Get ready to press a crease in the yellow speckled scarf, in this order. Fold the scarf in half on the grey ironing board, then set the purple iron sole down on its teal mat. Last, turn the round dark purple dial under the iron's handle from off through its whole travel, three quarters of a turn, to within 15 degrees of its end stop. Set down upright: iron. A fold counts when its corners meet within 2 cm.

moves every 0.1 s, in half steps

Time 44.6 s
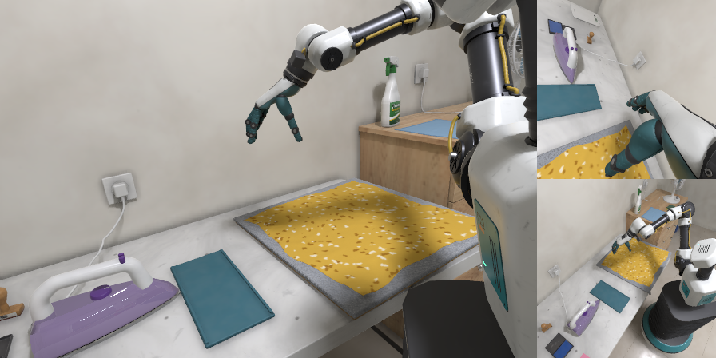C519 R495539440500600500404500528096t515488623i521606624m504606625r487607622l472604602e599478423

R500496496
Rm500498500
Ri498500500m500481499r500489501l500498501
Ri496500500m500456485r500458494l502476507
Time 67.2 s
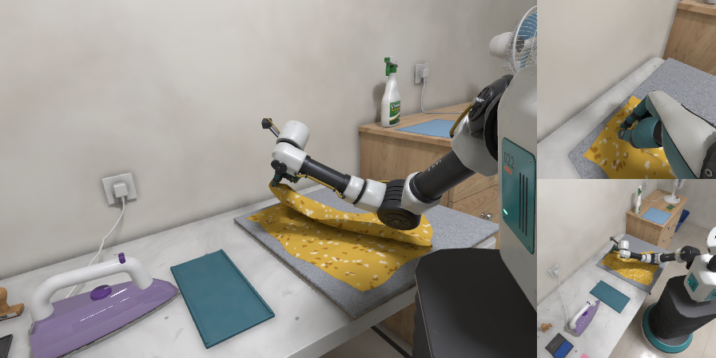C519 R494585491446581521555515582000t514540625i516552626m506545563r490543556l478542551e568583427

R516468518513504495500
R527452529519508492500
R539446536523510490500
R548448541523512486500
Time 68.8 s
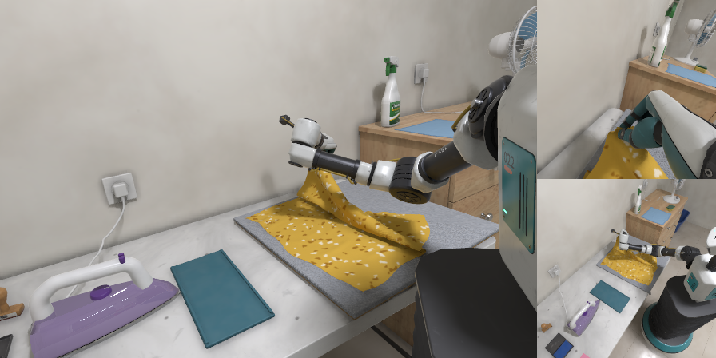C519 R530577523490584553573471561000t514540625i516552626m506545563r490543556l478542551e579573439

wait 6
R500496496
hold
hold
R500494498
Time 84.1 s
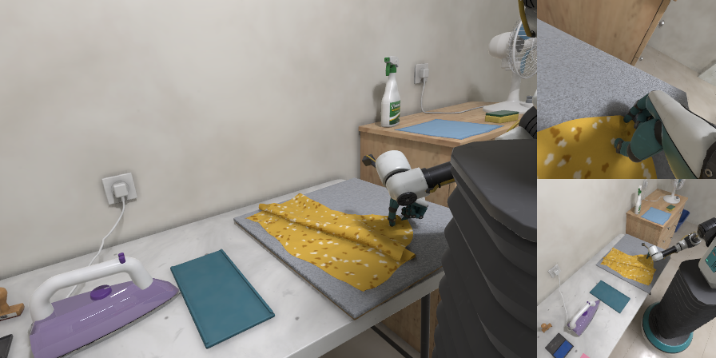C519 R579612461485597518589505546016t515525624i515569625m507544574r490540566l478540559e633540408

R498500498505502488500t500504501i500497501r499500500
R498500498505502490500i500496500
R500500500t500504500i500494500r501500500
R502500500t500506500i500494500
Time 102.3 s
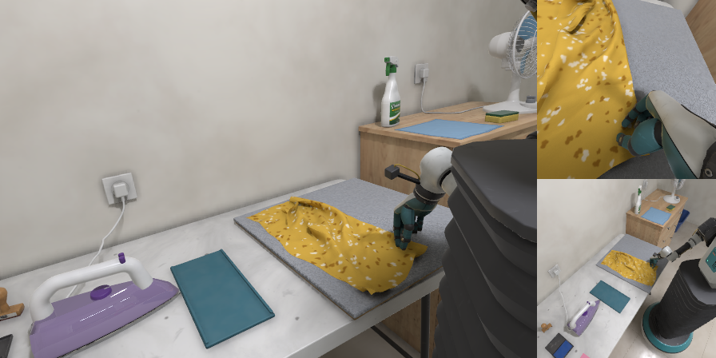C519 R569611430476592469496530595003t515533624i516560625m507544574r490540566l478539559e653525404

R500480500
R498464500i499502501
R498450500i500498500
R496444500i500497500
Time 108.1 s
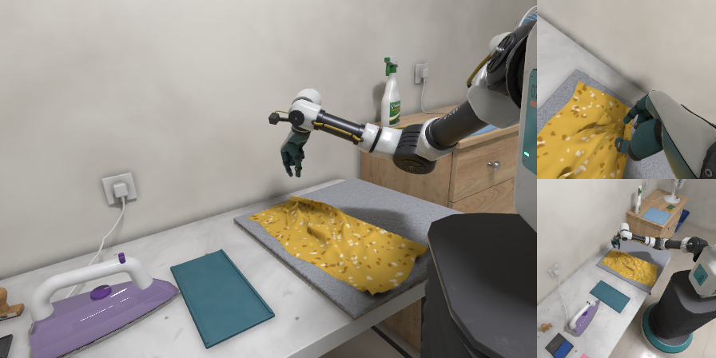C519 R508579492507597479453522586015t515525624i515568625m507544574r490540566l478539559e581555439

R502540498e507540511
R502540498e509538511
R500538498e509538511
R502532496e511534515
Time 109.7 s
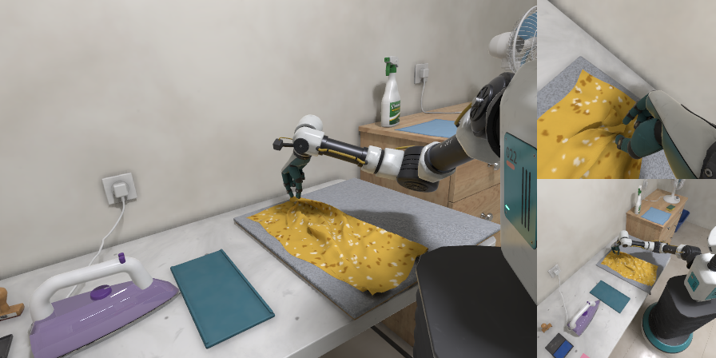C519 R507598493507598480448521583010t515529624i515566625m506543574r490540566l478539559e585568442

R500546500500494502500t500505499i500496499m500500499r500500499
R500534498t500501500i501500500m499500500r500500499
R502518496t500504499i500496499m500500499r500500499
Rt500499500i500502500m500500501r500500501
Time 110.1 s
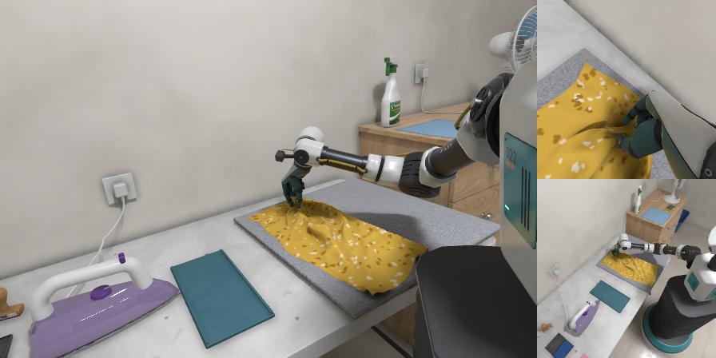C519 R507606493507598479445521581008t515531624i516565625m506543574r490540566l478539559e585571440

R502498498t500503500i500497500m500500499r500500499
Rt500502501i500499501m500500501r500500501
hold
Rt500503500i500497500
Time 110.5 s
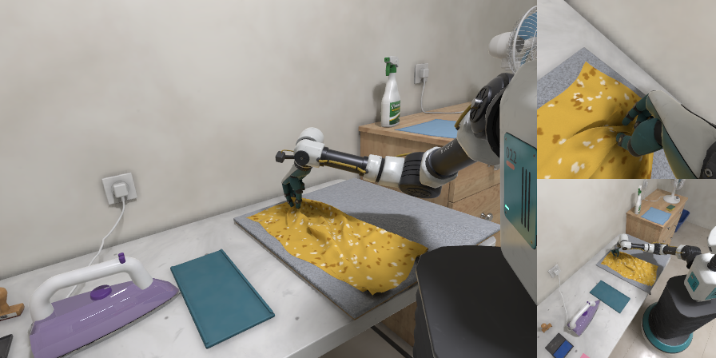C519 R507607493507598480445521581005t515533624i516563625m506543574r490540566l478539559e585571440

Rt500504500i500496500
Rt500504500i500496500
Rt499504500i500496500
Rt500504500i501495500
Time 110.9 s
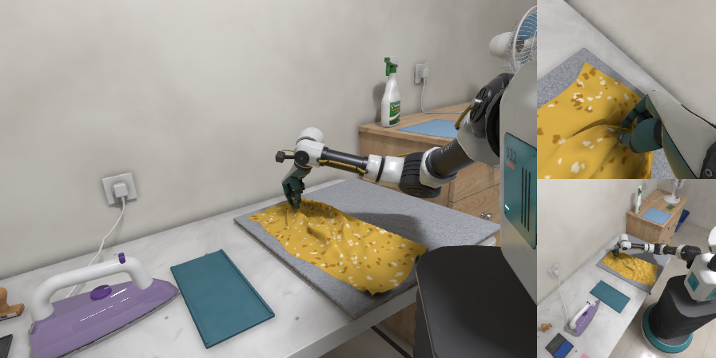C519 R507607493507598480445521581000t515537624i516559625m506543574r490540566l478539559e585571440

Rt500504500
Rt500504500i500495500
Rt500505500i500495500
Rt500506500i501494500
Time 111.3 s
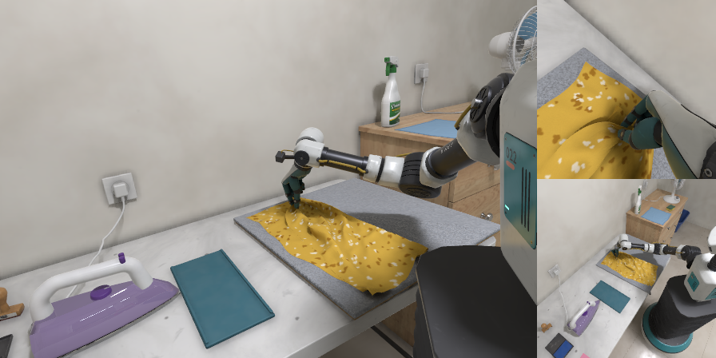C519 R507607493507598480445521581000t515540625i516555626m506543574r490540566l478539559e585571440

Ri501493498
Rt500506498i501492498r500500499
Rt502520493i504479492m500500498r500500498l501500499
Rt503531486i506469485m500500497r500500497l501500497
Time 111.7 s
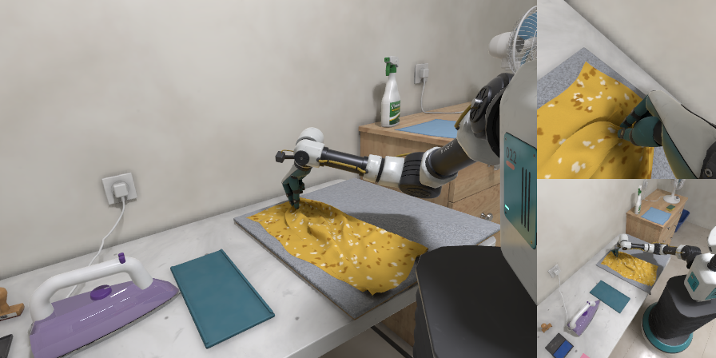C519 R507607493507598480445521581000t515541626i516553626m506543574r490540566l479539559e585571440

Rt504536483i507465481m500500497r500500497
Rm500500497r500500497l501500497
Rm500500497r500500497
Rm500500497r500500497l500500498
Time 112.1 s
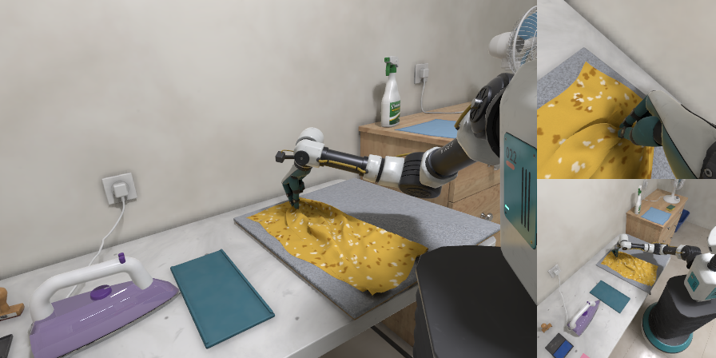C519 R507607493507598480445521581000t515542626i517553626m506543570r490540562l479539556e585571440

Rm500500497r500500497l500500498
Rm500500497l500501498
Rm500500497r500501497l500501498
Rm500500497
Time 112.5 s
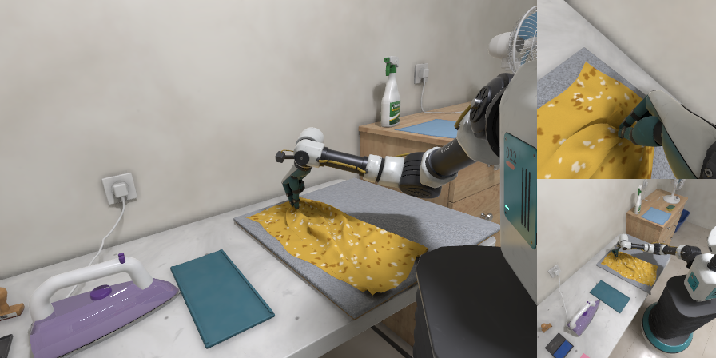C519 R507607493507598480445521581000t514541626i517552626m506543566r490540558l479540553e585571440

Rl500501499
Rm500501498r500501499l500501499
hold
Rm500501499r499501499l500501499
Rr499501499
Rr500502499
R494494497502494502500
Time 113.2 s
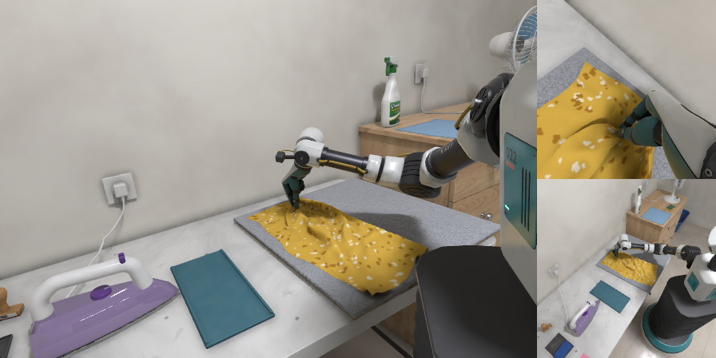C519 R507607493507598480445521581000t514542626i517552626m506545563r490543556l478542551e585571440

R480488496502482504500r500501500
R464482495501470506500
R454478494501464508500
R450480495503460510500
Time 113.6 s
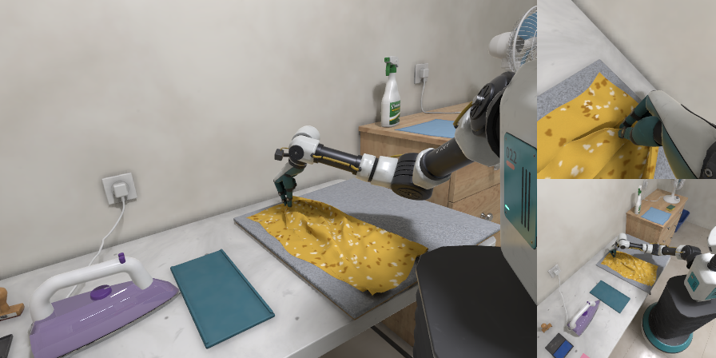C519 R501605493507598481432518571000t514542626i517552626m506545563r490543556l478542551e580571440

R450484495503460512500
R450492495501460512500
R448498495501460512500
R444504495501460512500
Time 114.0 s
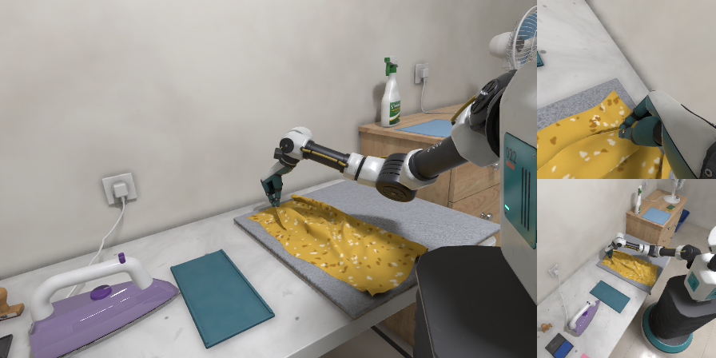C519 R491604492504599484414512550000t513542625i517552626m506545563r490543556l478542551e571570438

R444508497503460512500
R446510497503464512500
R452512495503472510500
R456510496501482506500
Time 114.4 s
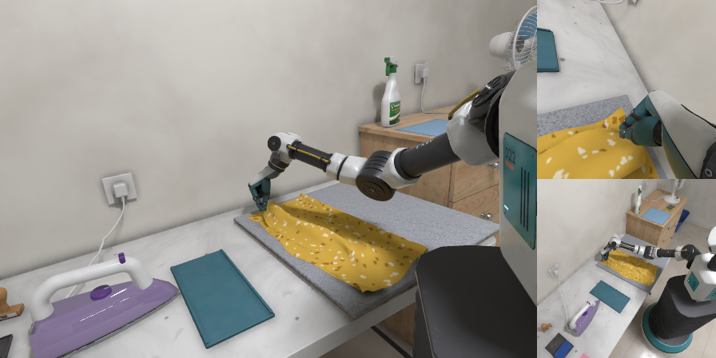C519 R479607492500599485404504526000t512542625i517551626m506545563r490543556l478542551e558567436

R460510496
R470508497
R484504496
R498498498502500500500
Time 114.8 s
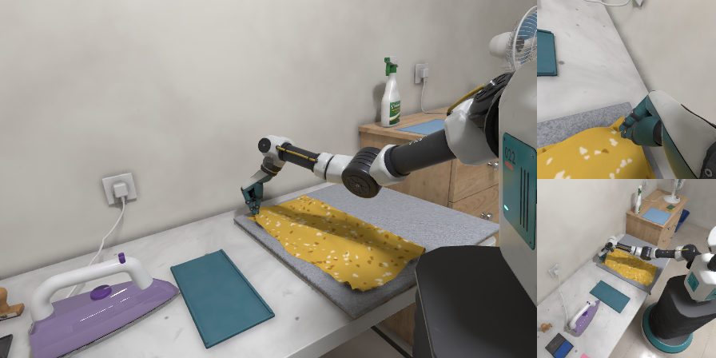C519 R474609492500599485403504524000t510544625i517550625m506545563r490543556l478542551e550563434

hold
Ri506471483
hold
hold
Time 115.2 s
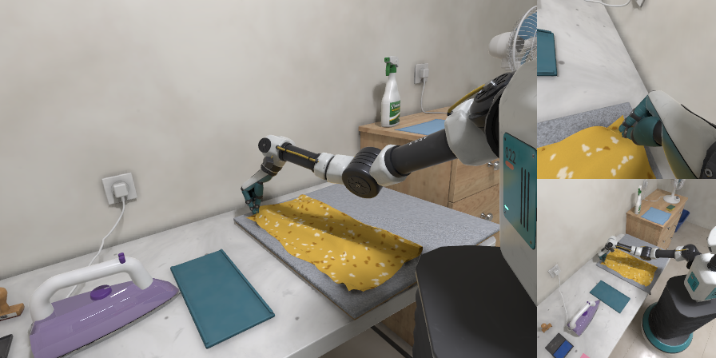C519 R474609492500599485403504524000t508545624i517549625m506545563r490543556l478542551e550564434

hold
R503494494
hold
hold
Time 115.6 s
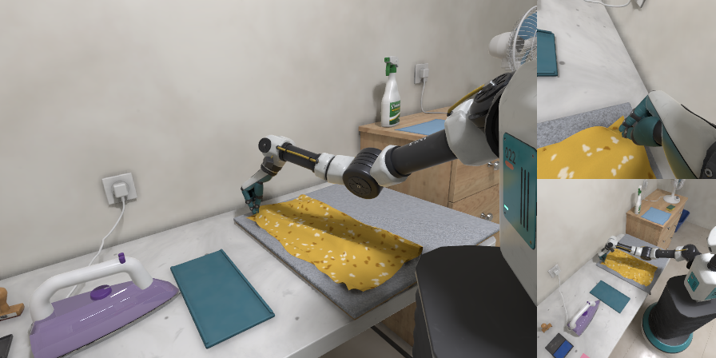C519 R474609492500599485403504524000t508545624i517549625m506545563r490543556l478542551e550564434

hold
R502496498
hold
R501498494501500506500
R499500488503498510500
R500502484503496512500
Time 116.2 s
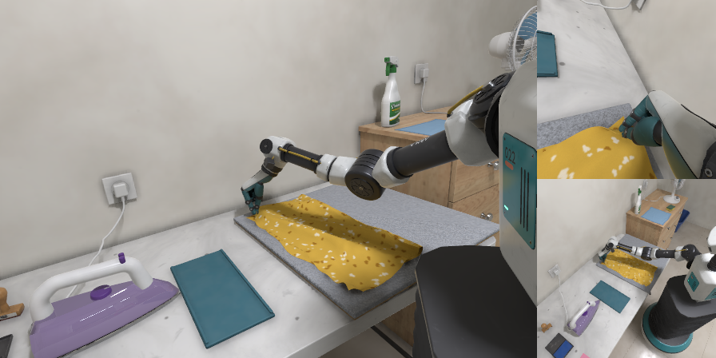C519 R474609491497599486403500524000t508545624i517548625m506545563r490543556l478542551e552566434

R498500484503496512500t510531485i506471483
R495500489t509524490i504478488m500500502r500499502l500499501
R492500495t508509496i501491496m500497504r500498505l501499503
R490498497t507491500i498511501m500499509r500499506l501497506
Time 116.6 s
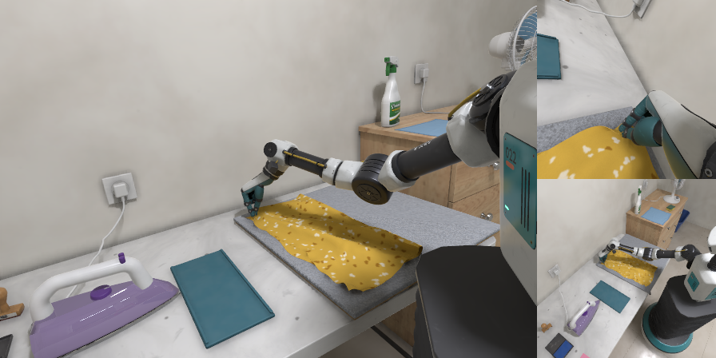C519 R473610490492599487403495522000t508544624i517549625m506544564r490542558l478541552e555568434

R492496497t508494501i499507501m500499506r500499504l500498505
R494494499t509484501i497518501m500500506l500499503
R496496500t504488500i499512500m500500502r500500502l500500502
R496496498t500493500i499507500m500500502r500500502
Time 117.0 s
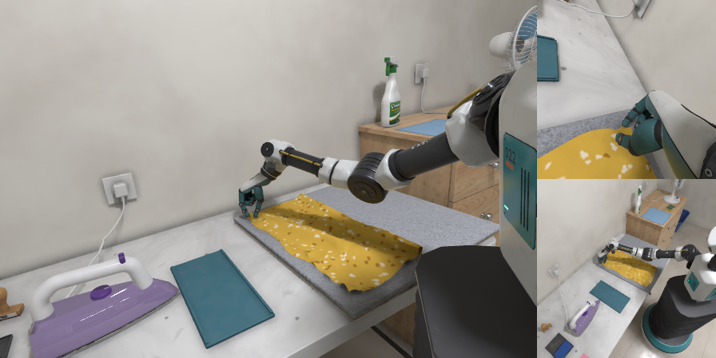C519 R471610490492599487403495522004t516533625i515561625m506543572r490541562l478539557e552567433

Rm500500502r500500502l501500502
Ri500499500r500500502
hold
Rr500499501l500500501
R500496500502502504500r500499501
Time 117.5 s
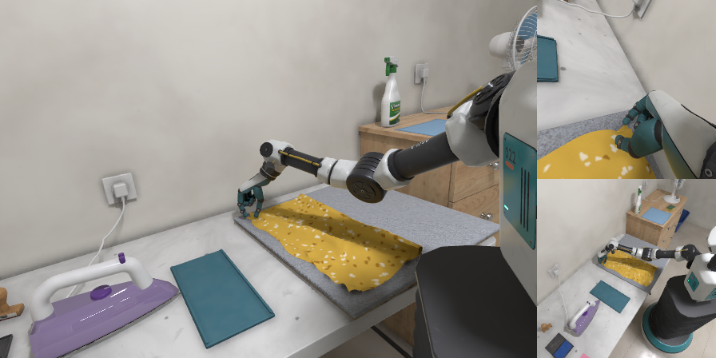C519 R470610490492599487403495522010t515529625i515565625m506543574r490541565l479539559e552567433

R498496504503508512500
R493498509504512517500
R491498511504514517500
R487498513505510515500
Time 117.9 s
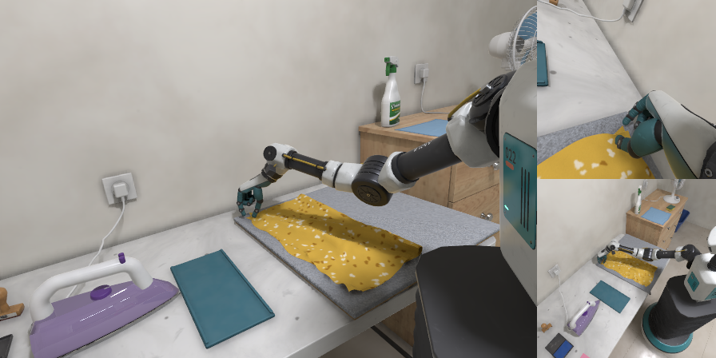C519 R468610492483598490405486528010t515529625i515564625m506543574r490540566l479539560e555569433

R485498513
R481498514
R479496514
R483498508
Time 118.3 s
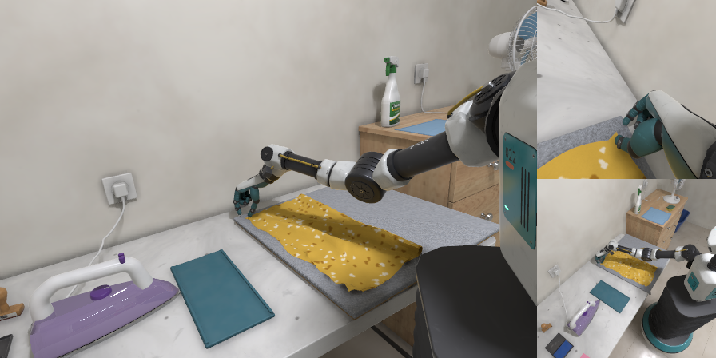C519 R465611495479597491406483530010t515529625i515564625m506543574r490540566l479539560e550565433

hold
R500488498
R502468496
R509448493
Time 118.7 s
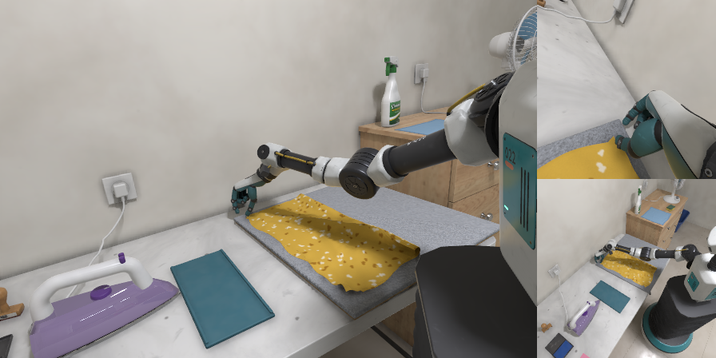C519 R463609496479597491406483530010t515529625i515564625m506543574r490540566l479539560e548563433

R520438484
R530438477
R533444475
R528458479
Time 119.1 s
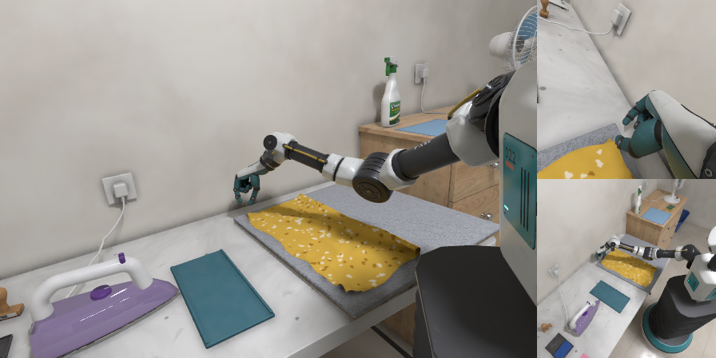C519 R467599493479597492406482530010t515529625i515564625m506543574r490540566l479539560e557568435

R515478485
R505490492
hold
hold
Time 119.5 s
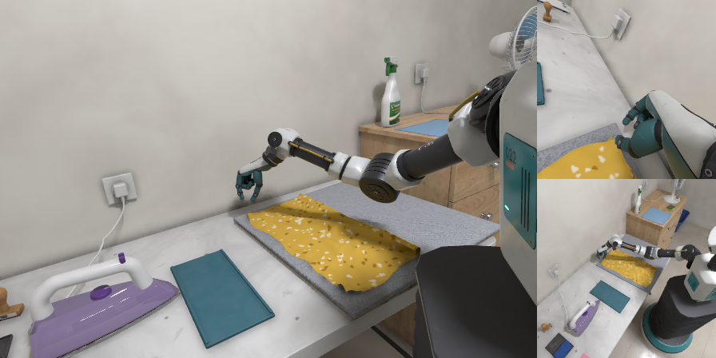C519 R469596491479597491406482530010t515529625i515564625m506543574r490540566l479539560e560569436

R504514502
R503534506
R503550508
R503550508
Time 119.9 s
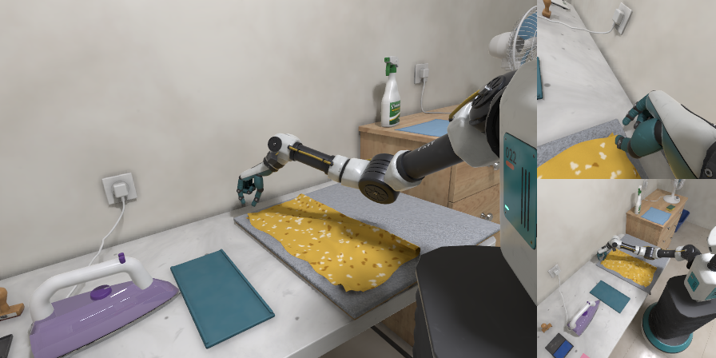C519 R470602493479597491406483530010t515529625i515564625m506543574r490540566l479539560e559569435

R503544506
R504534504
R502524502
R502516498
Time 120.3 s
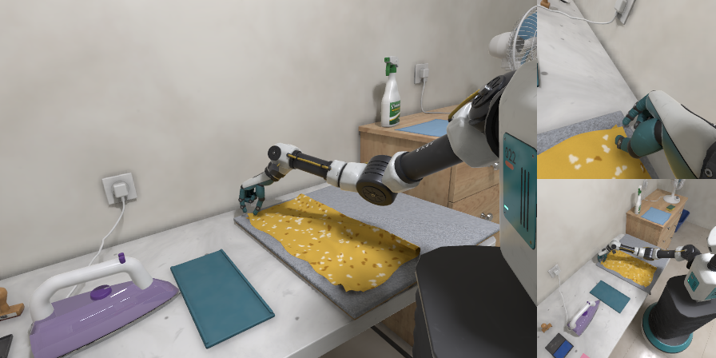C519 R470610494479597491406482530010t515529625i515564625m506543574r490540566l479539560e558569434

R500510496
R499502492
R495500489
R493500489
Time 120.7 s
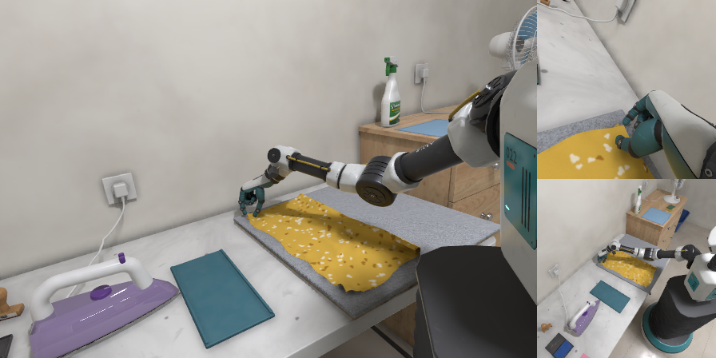C519 R469611494479597492406482530009t515529625i515564625m506543574r490540566l479539560e557570434

R491500489
R493500489
R495500489
Rt501500500
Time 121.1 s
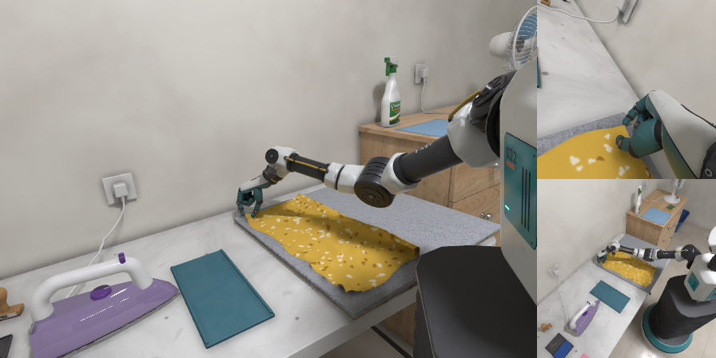C519 R468611493479597492406482530009t514529624i515564625m506543574r490540566l479539560e556570433

hold
hold
hold
R500474498
R502450496500498498500t502500500
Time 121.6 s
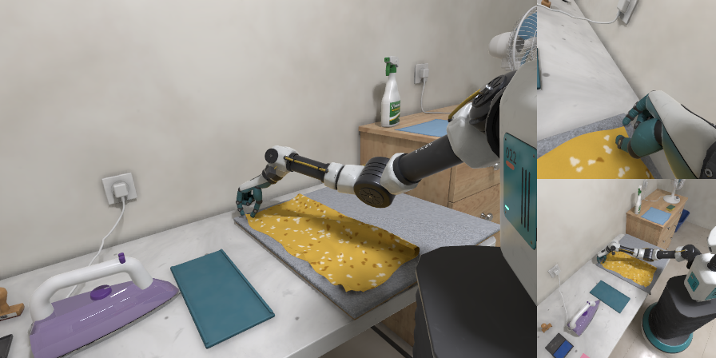C519 R468609493479597491406483530009t515529624i515564625m506543574r490540566l479539560e556570433

R517436492504488496500t501500500
R536446479509474495500
R549462471513464493500
R552476465513460493500
